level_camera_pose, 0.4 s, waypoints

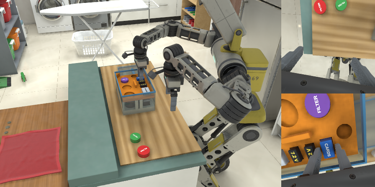R -12 744 1261, 0 100 0, -22 0 97, 33. L 114 621 861, 0 100 0, -7 0 100, 110. Base. Camera 871, -1 56 83, 100 2 0
R497686565500600500478500597033 L528655465500600500493500600110 B500500500

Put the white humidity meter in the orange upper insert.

R501675577500600500482500598050 L529655465
